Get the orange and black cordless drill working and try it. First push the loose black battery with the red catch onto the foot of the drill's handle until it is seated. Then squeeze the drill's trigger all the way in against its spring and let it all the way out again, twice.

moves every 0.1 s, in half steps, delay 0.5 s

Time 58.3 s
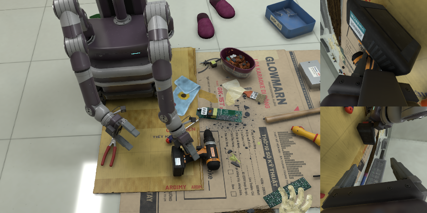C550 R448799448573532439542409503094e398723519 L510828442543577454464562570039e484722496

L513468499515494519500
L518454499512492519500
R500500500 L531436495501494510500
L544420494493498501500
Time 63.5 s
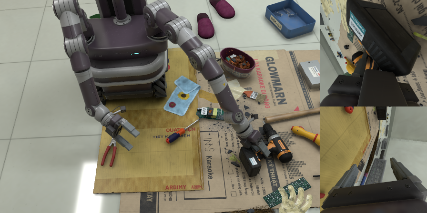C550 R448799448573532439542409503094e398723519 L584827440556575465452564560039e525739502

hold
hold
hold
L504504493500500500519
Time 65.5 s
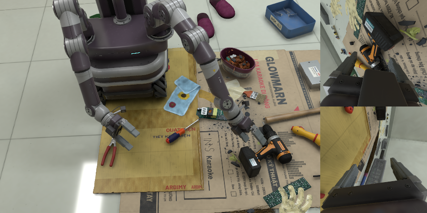C550 R448799448573531439541409503094e398723518 L573809447556575465452564560094e519720507

hold
hold
hold
hold
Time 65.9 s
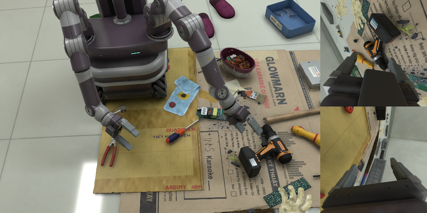C550 R448799448573532439541409503094e398723518 L569799451556575465452564560094e516707511

L500504500
hold
hold
hold
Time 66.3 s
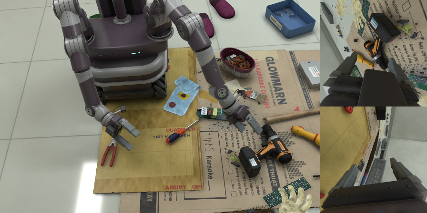C550 R448799448573532439542409503094e398723518 L569799451556575465452564560094e515706511

hold
hold
hold
hold
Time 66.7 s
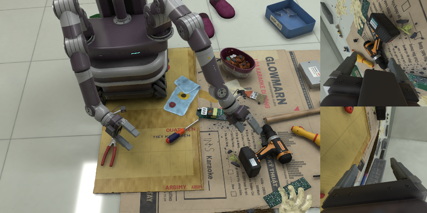C550 R448799448573532439542409503094e398723518 L569799452556575465452564560094e515706511

hold
hold
hold
hold
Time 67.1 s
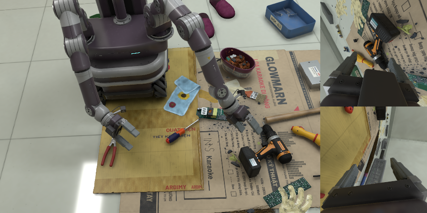C550 R448799448573532439542409503094e398723518 L569799452556575465452564560094e515706511

hold
hold
hold
hold
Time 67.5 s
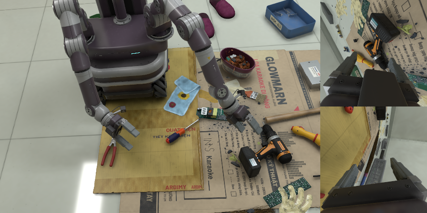C550 R448799448573532439542409503094e398723518 L569799452556575465452564560094e515706511

hold
hold
hold
hold
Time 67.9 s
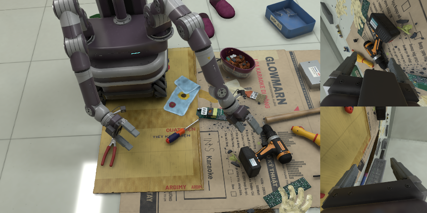C550 R448799448573532439542409503094e398723518 L569799452556575465452564560094e515706511

done
